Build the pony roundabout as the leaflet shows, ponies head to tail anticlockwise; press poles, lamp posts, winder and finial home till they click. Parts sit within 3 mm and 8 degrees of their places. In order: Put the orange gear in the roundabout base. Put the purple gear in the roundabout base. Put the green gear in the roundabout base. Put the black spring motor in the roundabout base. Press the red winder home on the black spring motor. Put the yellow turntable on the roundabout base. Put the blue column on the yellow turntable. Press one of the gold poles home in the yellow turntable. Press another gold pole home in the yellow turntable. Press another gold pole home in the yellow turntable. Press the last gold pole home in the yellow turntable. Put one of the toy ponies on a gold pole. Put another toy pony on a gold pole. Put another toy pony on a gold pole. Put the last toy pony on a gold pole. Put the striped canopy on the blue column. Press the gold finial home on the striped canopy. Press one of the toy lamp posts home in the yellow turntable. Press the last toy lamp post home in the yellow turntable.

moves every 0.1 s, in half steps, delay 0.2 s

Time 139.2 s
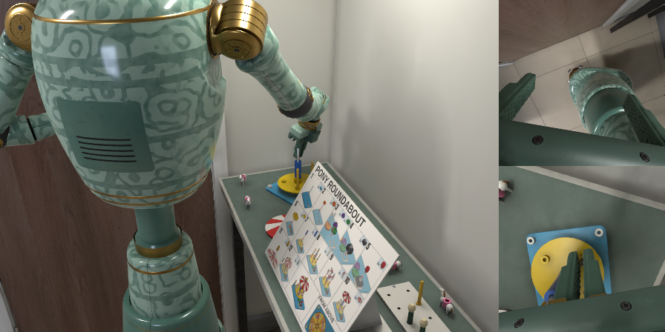C528 R527694633478596519571502571006e519616557 L391677589507598521595500468110e325625540

R500494489504500498500
R498498486502500499500
R498500490
hold
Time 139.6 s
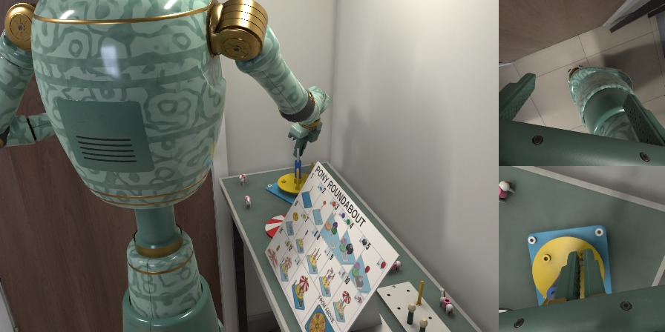C528 R527693632478595521571501570006e520619553 L391677589507598521595500468110e325625540

hold
hold
hold
R501502497
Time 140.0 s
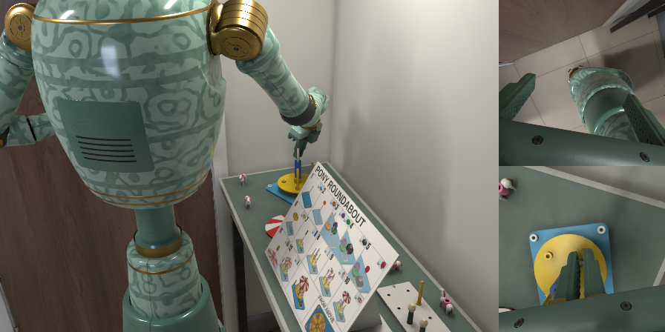C528 R526693631478595522571501571006e521620552 L391677589507598521595500468110e325625540

R501506497
R500508500
R500508500
R500508500
R500508500
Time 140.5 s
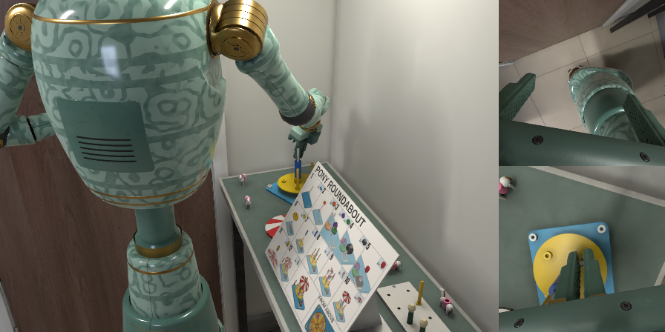C528 R526694630478595522571501571006e520620552 L391677589507598521595500468110e325625540

R500508500
R500510500
R498514501497500499500
R499518503496500500500
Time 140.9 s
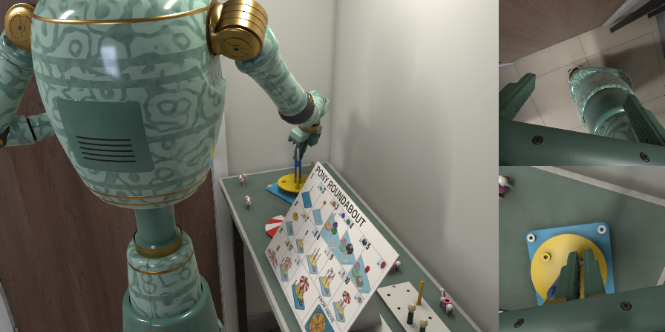C528 R526696630478595522571501571006e520619553 L391677589507598521595500468110e325625540

R499520503
R498524501498500501500
R498528501498500501500
R497530499
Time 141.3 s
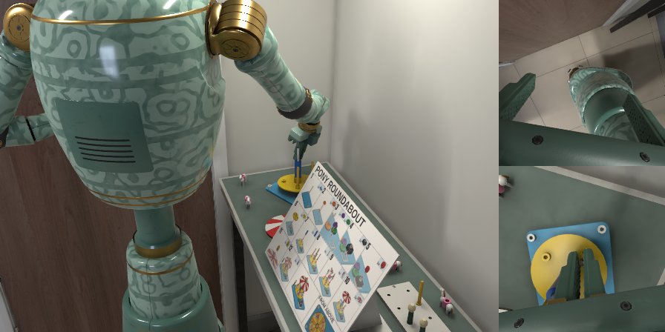C528 R526696631478596519571502571006e519617557 L391677588507598521595500468110e325625540

R500528496499500498500
hold
hold
R501528493
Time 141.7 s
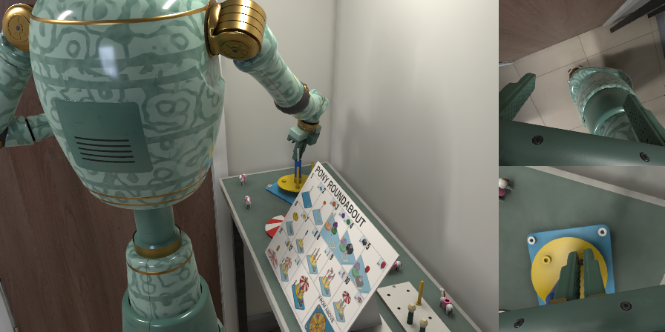C528 R526696632477596518571504570006e518615560 L391677588507598521595500468110e325625540

R501530493
R502532495
R501534493
hold
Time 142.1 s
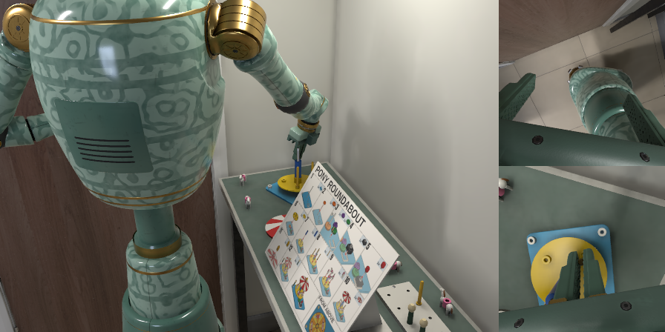C528 R526696632477596518571504570006e518615560 L391677588507598521595500468110e325625540

hold
R504530489
hold
hold
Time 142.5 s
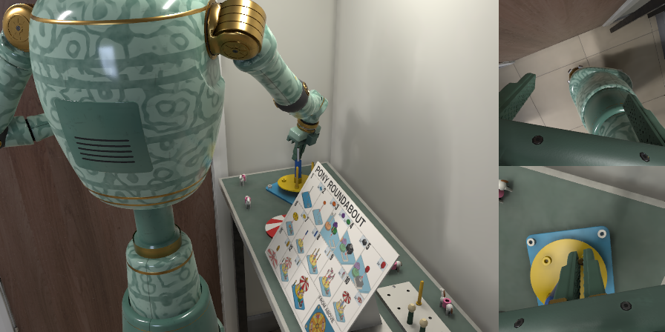C528 R526697633477596518571504570006e518614561 L391677588507598521595500468110e325625540

R503522488502500499500
R504514485504500498500
R506506484504498498500
R504500485504498498510
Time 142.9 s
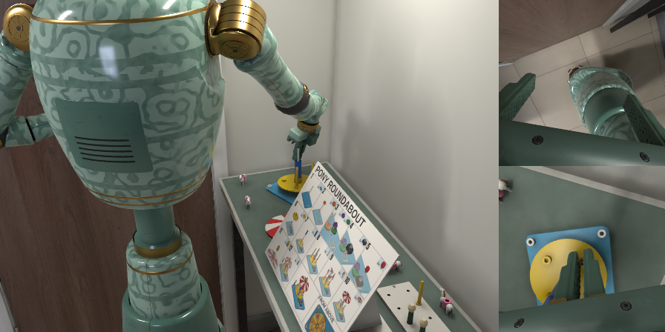C528 R526697632477595520571502570006e518615560 L391677589507598521595500468110e325625540

R502498488502500499509
hold
hold
hold
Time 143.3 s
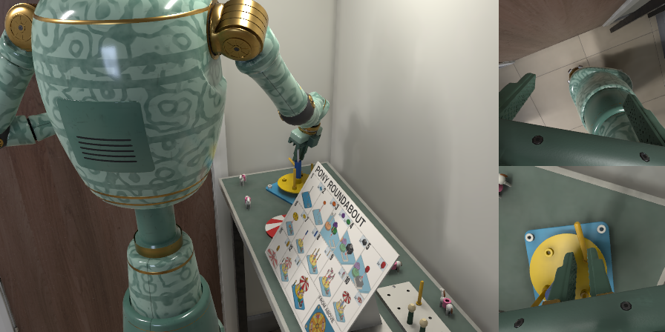C528 R527696630478595522571500571015e520620553 L391677589507598521595500468110e325625540

hold
hold
hold
hold
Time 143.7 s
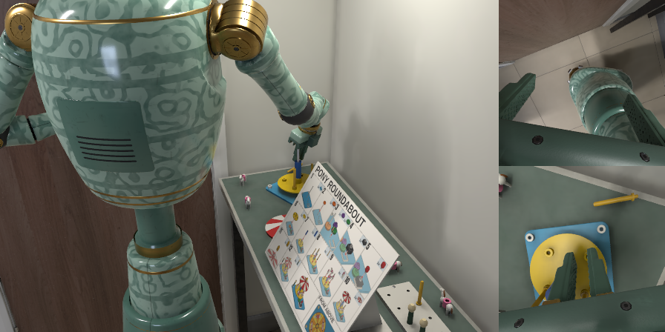C528 R527696630478595522571500571015e520619553 L391677589507598521595500468110e325625540

hold
hold
hold
hold
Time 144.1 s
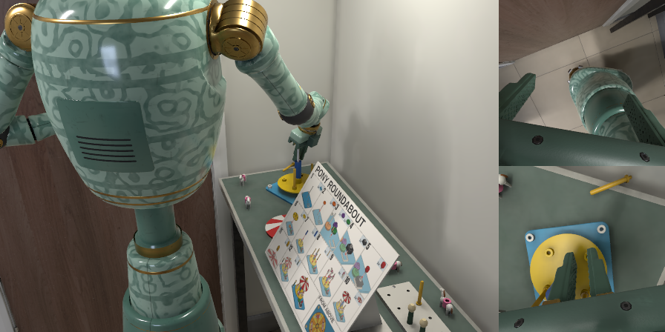C528 R527696630478595522571500571015e520619553 L391677589507598521595500468110e325625540

R502500499
R504500498
R507498497
R510498498498500501500
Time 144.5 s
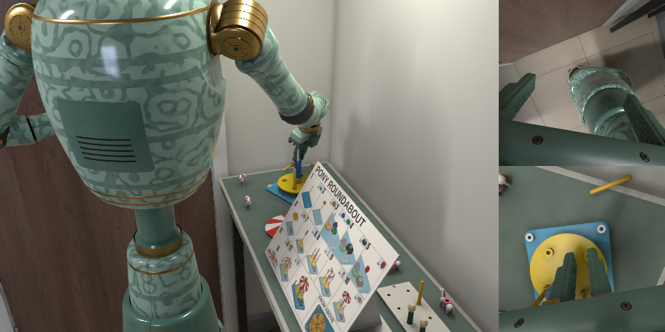C528 R527696630478595522571500571015e520619553 L391677589507598521595500468110e325625540

R508500499
R506500498
hold
hold
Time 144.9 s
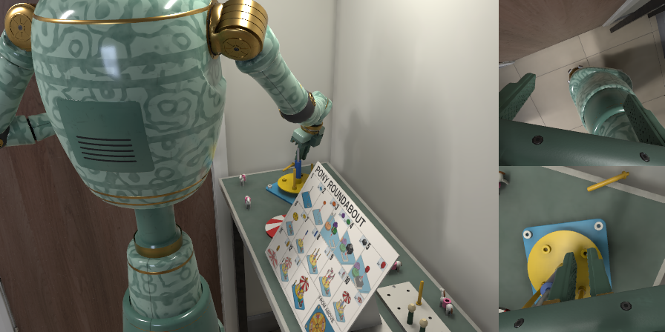C528 R529696630478595521571501571015e520618554 L391677589507598521595500468110e325625540

R500500500500500500485
hold
hold
hold
